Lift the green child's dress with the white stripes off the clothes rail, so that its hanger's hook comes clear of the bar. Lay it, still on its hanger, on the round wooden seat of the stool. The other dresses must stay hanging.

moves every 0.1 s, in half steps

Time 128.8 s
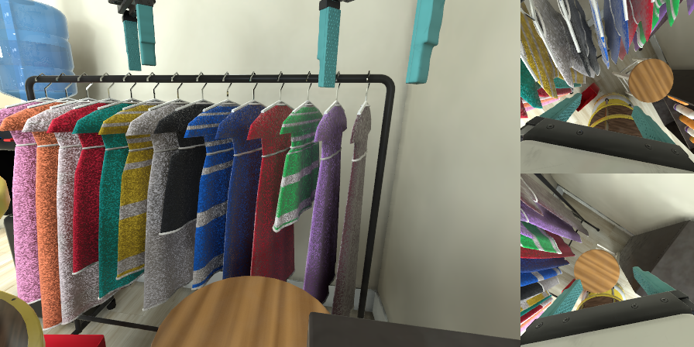C515 R531494336500600500558500418110e461400288 L439484396500600500558500418110e371381350

R498498498 L498498498500500500460
L506500499502498498460
L520500502505496494460
L540502504509494491500
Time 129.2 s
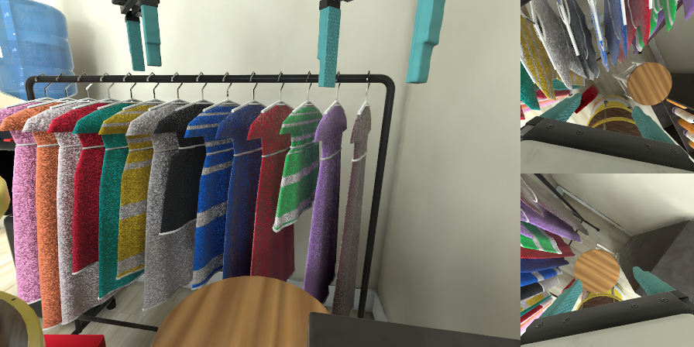C515 R531494336500600500558500418110e461400288 L442484396502600502559501420107e371381350

L558504504515490487500
L576504506520488484460
L588506509522486480472
L595506512524484476500
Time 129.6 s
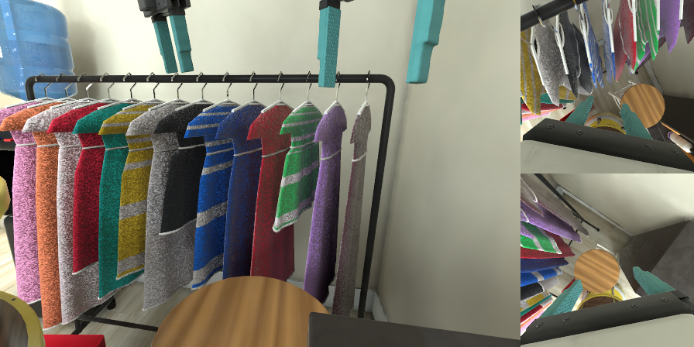C515 R531494336500600500558500418110e461400288 L460486398514597518567504426049e377382350

L597506512524482476500
L599506514524482476500
L599508516524484476500
L599508516524484476500
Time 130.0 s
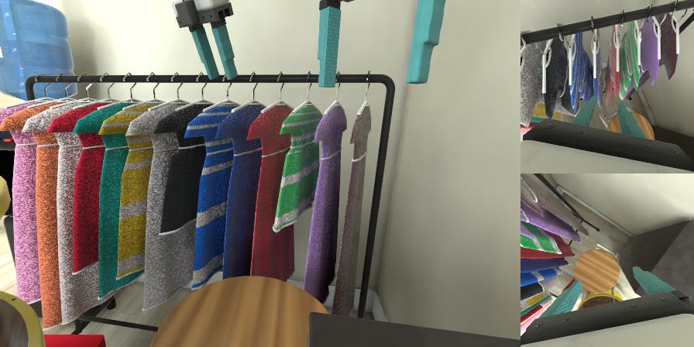C515 R531494336500600500558500418110e461400288 L482488402525589538577505437046e390385349

L599508518524484476500
L600512520526484477500
L602514524526482477500
L594516525522484478500
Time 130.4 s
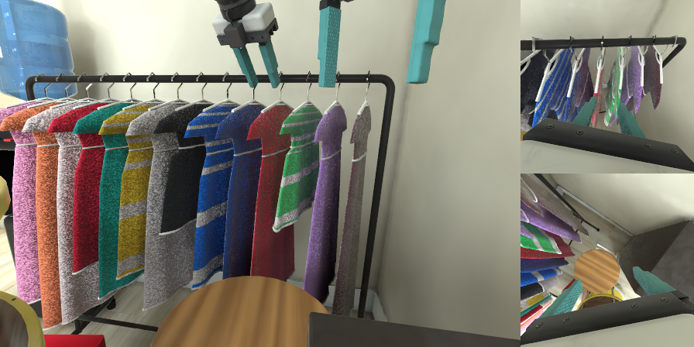C515 R531494336500600500558500418110e461400288 L505491407533575557585502448046e410392341

L582520528520488482500
L561522530515492487500
L539520528509496493500
L518514522505498494500
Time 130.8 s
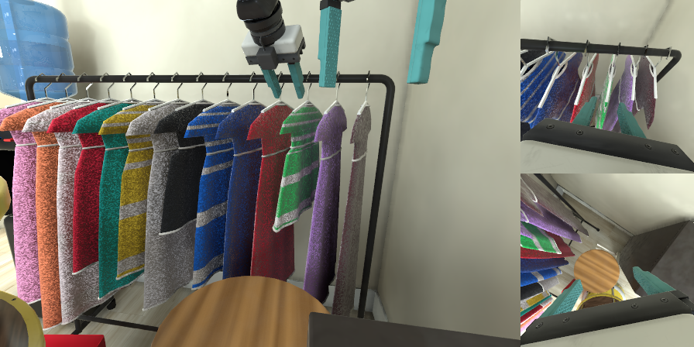C515 R531494336500600500558500418110e461400288 L517496413535568565588500453046e425402335

hold
L498500500502500500500
hold
hold
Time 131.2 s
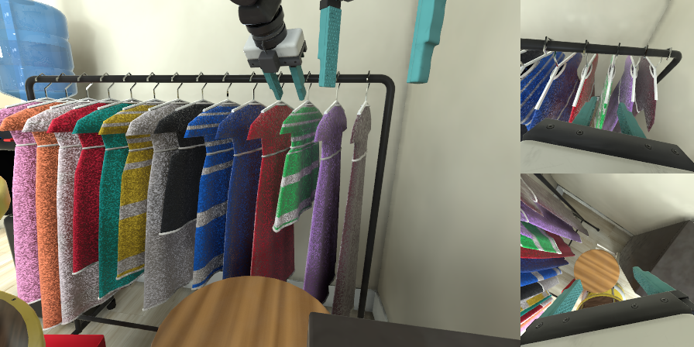C515 R531494336500600500558500418110e461400288 L518496413535567566588500453046e427404334

L499504508
L506512517
L513524527
L519534534
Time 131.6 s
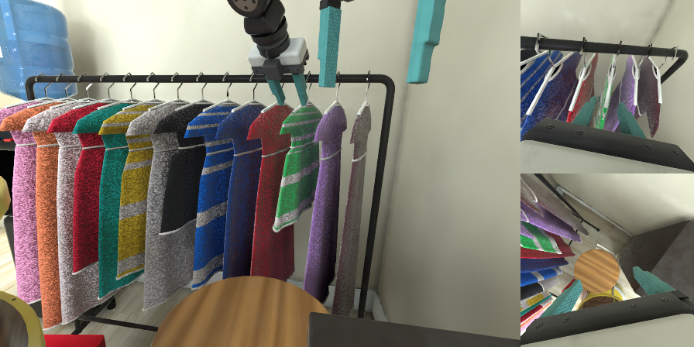C515 R531494336500600500558500418110e461400288 L520501418535567566588500453046e430407336

L518536538
L519536536500500498487
L515530532
L510522523
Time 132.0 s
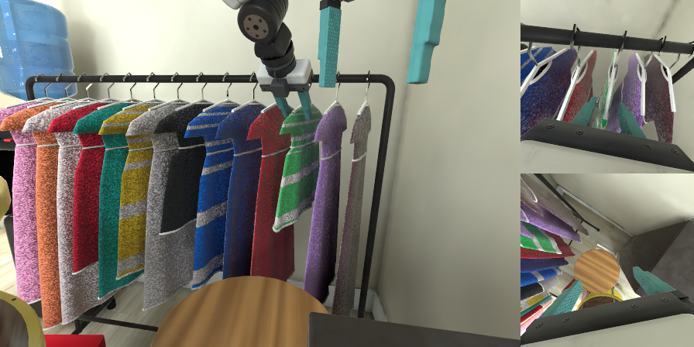C515 R531494336500600500558500418110e461400288 L524508426535567566588500453043e436415341

L505510513500500500500
L500504504
hold
L498498500500500500467
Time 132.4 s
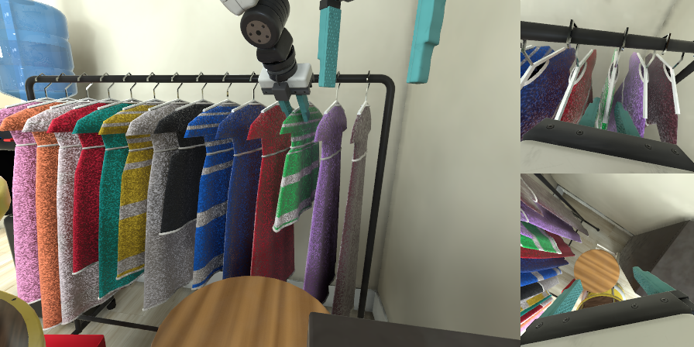C515 R531494336500600500558500418110e461400288 L525510427534567566588500453023e437417343

hold
hold
hold
hold
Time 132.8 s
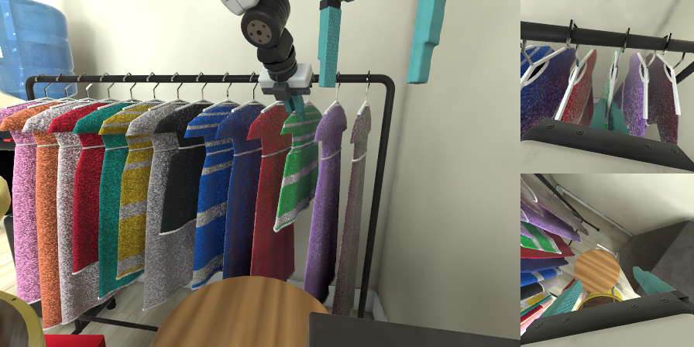C515 R531494336500600500558500418110e461400288 L525510427534567566589500454009e437417343

hold
hold
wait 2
L496496498
hold
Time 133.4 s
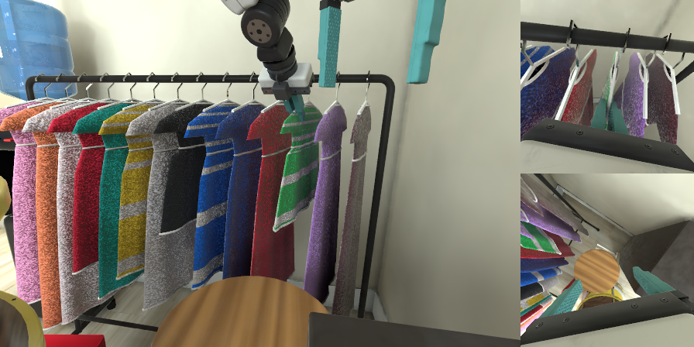C515 R531494336500600500558500418110e461400288 L525509427534567565589500454009e437417343

L496496498
hold
hold
L498490500
L498484500
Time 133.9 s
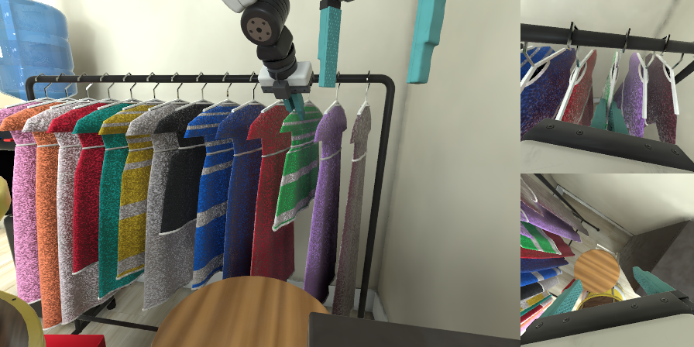C515 R531494336500600500558500418110e461400288 L525508427534567566589500453009e436416343

L498480504
L499482506
L503484508
L505486511
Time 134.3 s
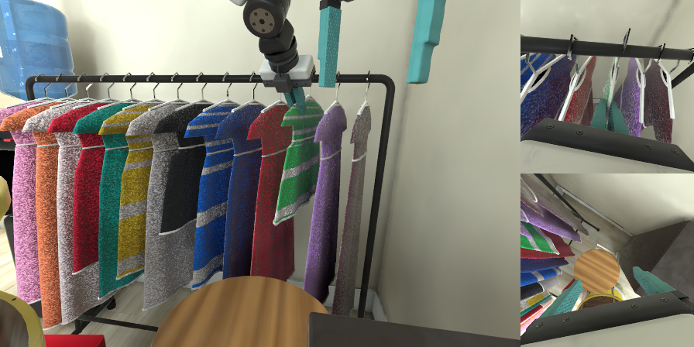C515 R531494336500600500558500418110e461400288 L525505428534567566589500454009e435415345

L505486515
L506488517502500498500
L506490519
L508494519
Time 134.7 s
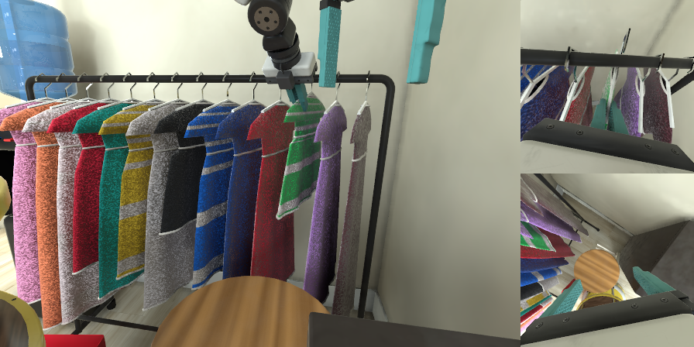C515 R531494336500600500558500418110e461400288 L527503432534567566589500454009e435416348

L508500517498502500500
L507504515494502501500
L501500508496500502500
L498498502
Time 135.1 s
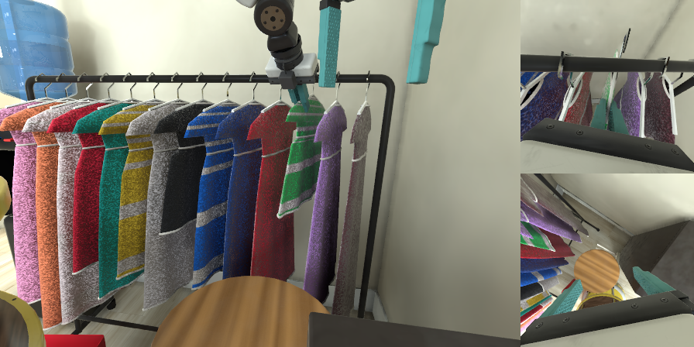C515 R531494336500600500558500418110e461400288 L529504435534570563588500453009e435418354

hold
L498498500
hold
L496508498498500502500
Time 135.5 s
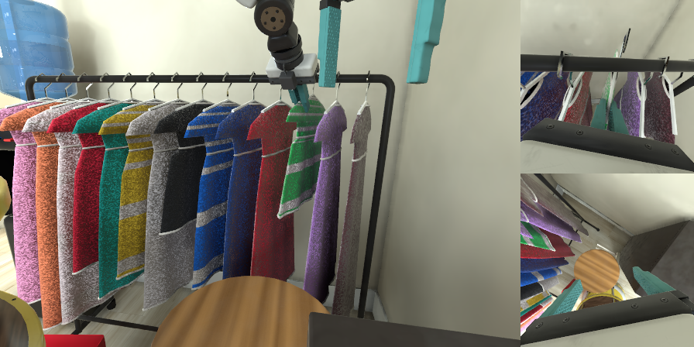C515 R531494336500600500558500418110e461400288 L529504435534570563588500453009e435419354

L495520493494500503500
L491530487492500503500
L486532477490500503500
L479528466490500503500
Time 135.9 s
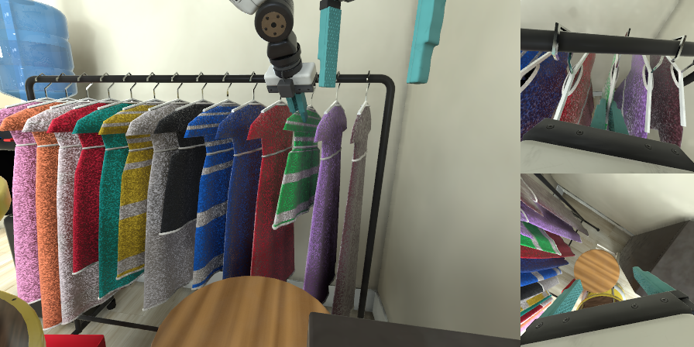C515 R531494336500600500558500418110e461400288 L527512431531575558588499453009e435420356

L474522457491500505500
L471512451491500505500
L471506449492500503500
L469496449492500503500
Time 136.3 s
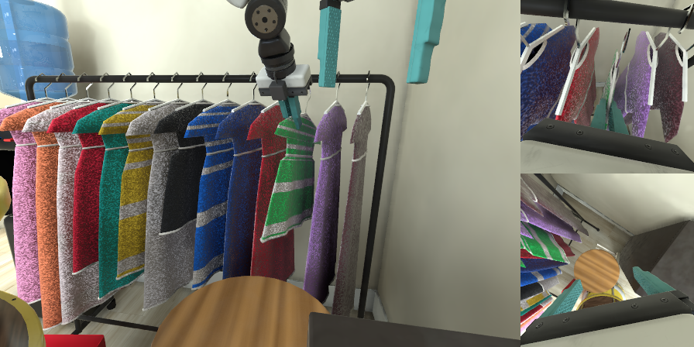C515 R531494336500600500558500418110e461400288 L521515420529580552588499453009e432415354

L467490444494500503500
L466478440491500505500
L462470438487500507500e467468505
L457460431483500508500e457462512
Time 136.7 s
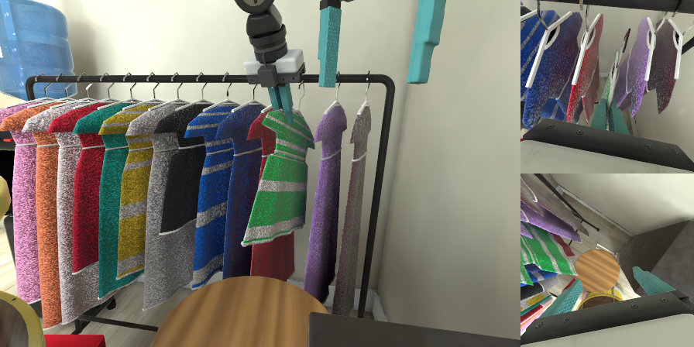C515 R531494336500600500558500418110e461400288 L513510406525586545588499453009e425407351

L449454425481500508500
L443448422477500508500
L439446424475500508500
L437446427473502507500
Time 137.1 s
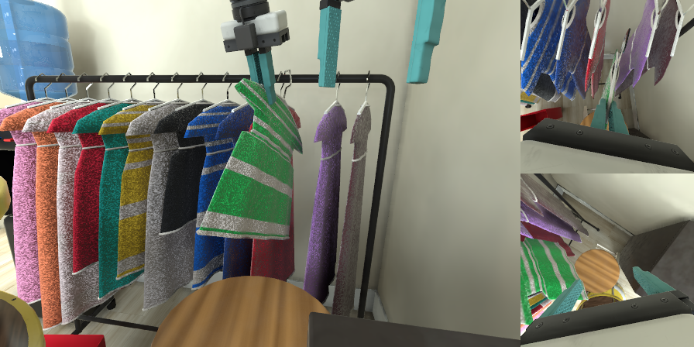C515 R531494336500600500558500418110e461400288 L501499389520594529588496453009e412397352

L435448427471504505500
L433454431470504503500
L432462435466502501500
L439476446464502496500
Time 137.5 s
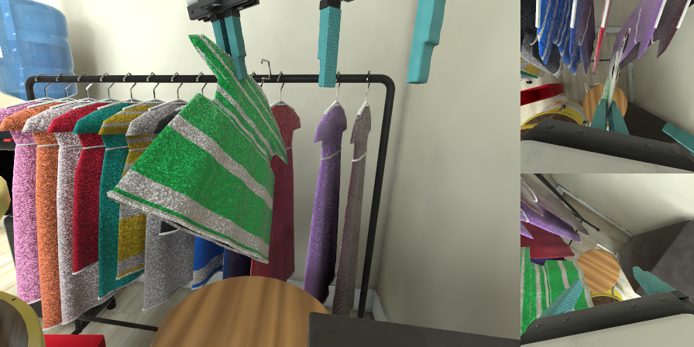C515 R531494336500600500558500418110e461400288 L487490374519598504587485453009e396389354

L446490456467500491500
L453506467467498489500
L460518474467496487500
L464530480467494485500
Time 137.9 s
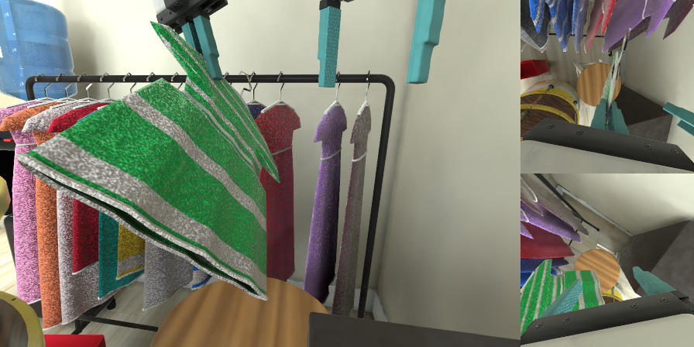C515 R531494336500600500558500418110e461400288 L478493366529594480585465461009e385386358

L464538480467494485500
L462544480469492485500
L460552482470492483500
L457558486470490483500
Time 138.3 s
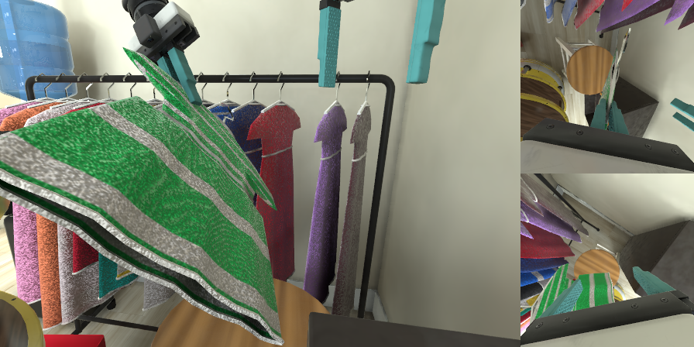C515 R531494336500600500558500418110e461400288 L470504362543582462581446477009e378388366

L457562490472488483500
L457566492472486483500e467562605
L456570494472484483500
L462570500474484481500
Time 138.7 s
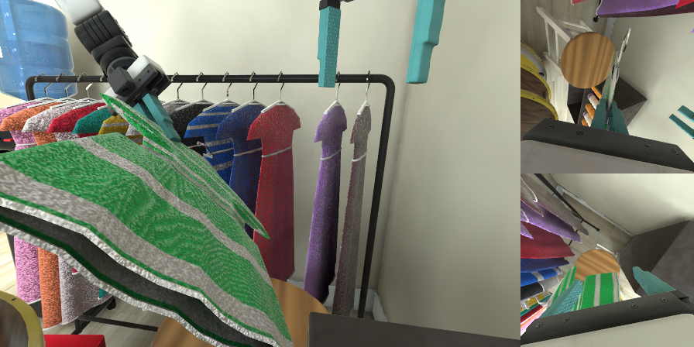C515 R531494336500600500558500418110e461400288 L461519361559566453574433499009e370401388

L469570505474486479500
L477570508476486476500
L485568509481486472500
L487568507485486470500e404698573
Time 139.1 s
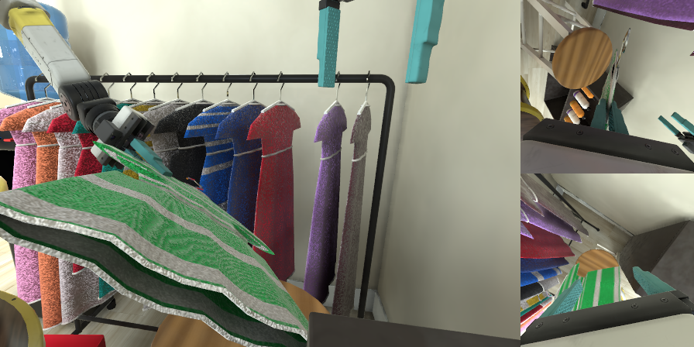C515 R531494336500600500558500418110e461400288 L457535363575546452559421517009e349437414

L489570505487486471500e413696542
L492574501493488469500e414702514
L492580499499488466500
L496584496503488466500
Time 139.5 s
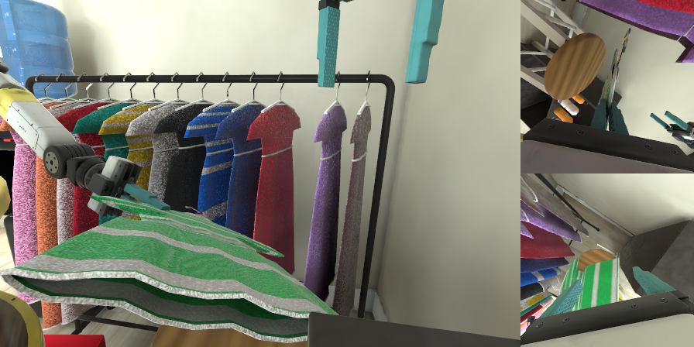C515 R531494336500600500558500418110e461400288 L455553364588524459536410524009e328481417

L501588490507490469500
L507592489513492469500e502632464
L509594489515494471500
L507592487515498475500
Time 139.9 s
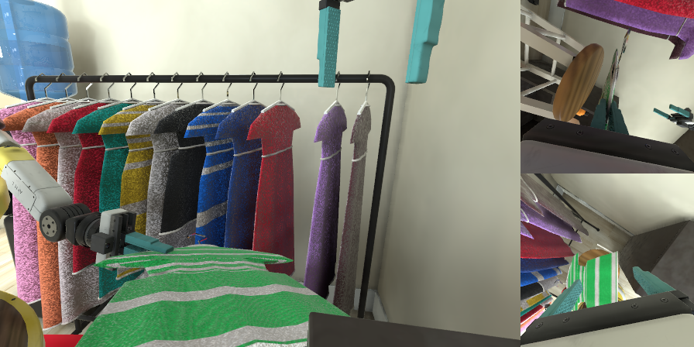C515 R531494336500600500558500418110e462400288 L457574362594507466513402515009e326512409

L505586486514502477500
L505570490514502481500
L503554494510502485500
L501538494507502491500
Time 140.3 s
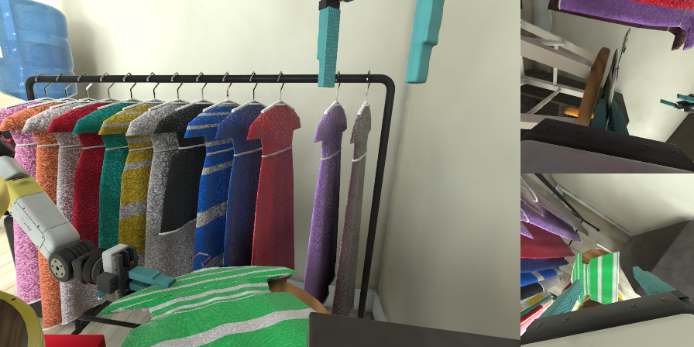C515 R531494336500600500558500418110e461400288 L458589360593498464500400506009e334527404

L501526494505500492500
L500512498
hold
hold
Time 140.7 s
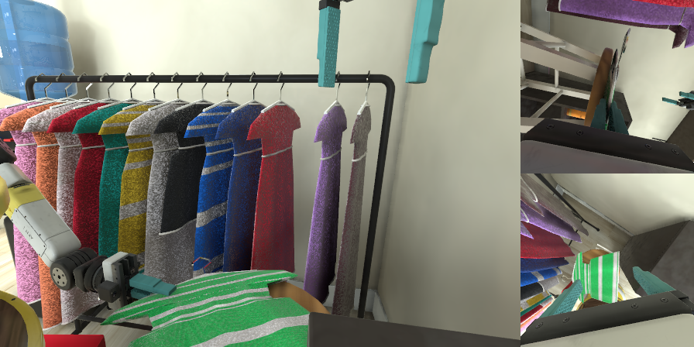C515 R531494336500600500558500418110e461400288 L458591360593497464498400504009e336530402

hold
hold
L500498498
L502498498498500498500
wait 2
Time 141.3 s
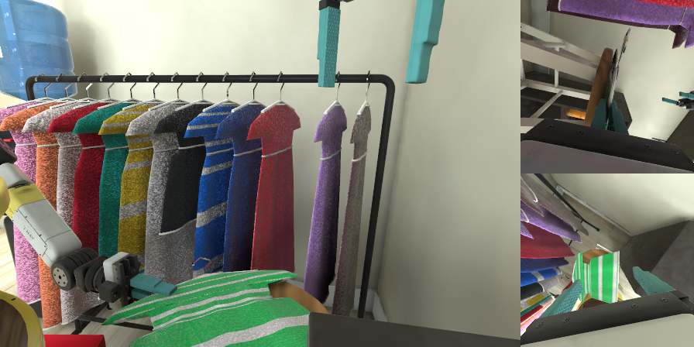C515 R531494336500600500558500418110e462400288 L458591360593497464498400504009e336530402

hold
L500498498498500500533
hold
hold
hold
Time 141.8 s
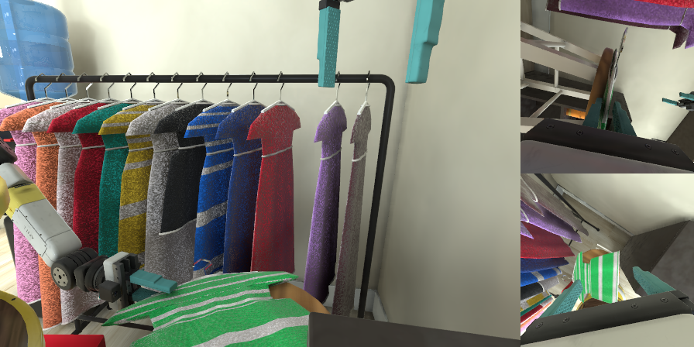C515 R531494336500600500558500418110e462400288 L458591360593497464499400505036e336530402

L498498500
hold
L494498501
L483500504
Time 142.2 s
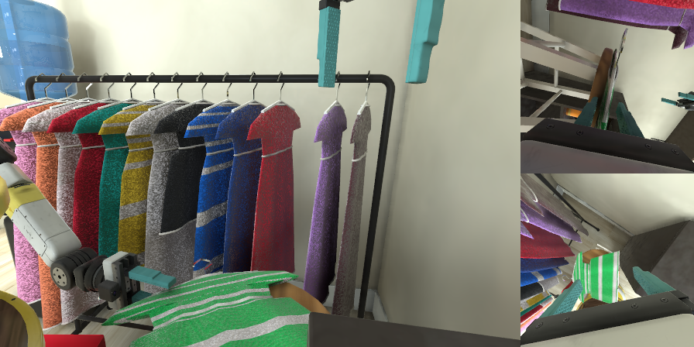C515 R531494336500600500558500418110e462400288 L457591361593497464498400505042e336530403

L471498509
L456498516
L448494521
L441486522
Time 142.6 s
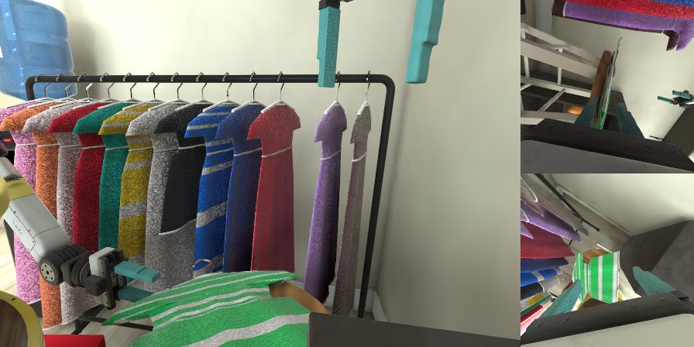C515 R531494336500600500558500418110e462400288 L447590364593497464498400505042e330526403

L443474522500502500519
L452460519
L462450514
L475444508
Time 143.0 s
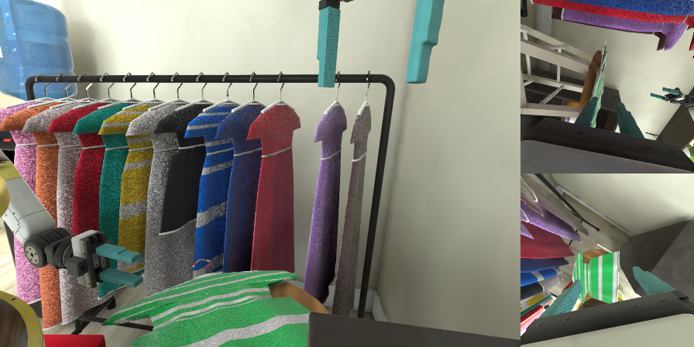C515 R531494336500600500558500418110e462400288 L437581368593497464499400505047e322515406

L486448503
L494460501e491470509
L498474500e499482508
L498488498e502494504
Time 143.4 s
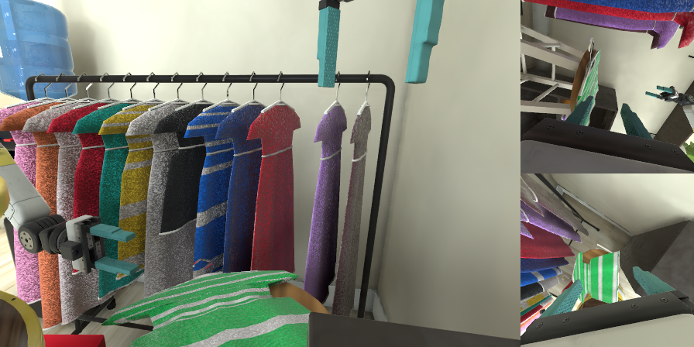C515 R531494336500600500558500418110e462400288 L436574369593497463499400505061e319508408

Le502500500
hold
hold
hold
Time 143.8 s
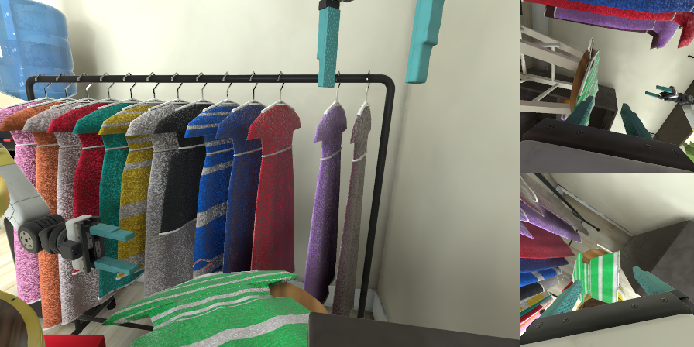C515 R531494336500600500558500418110e462400288 L436574369593497463498400505061e319508408

hold
hold
hold
hold
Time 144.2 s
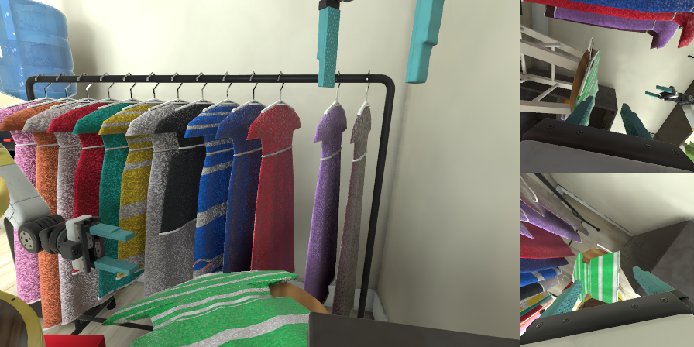C515 R531494336500600500558500418110e462400288 L436574369593497463498400505061e319508408

done
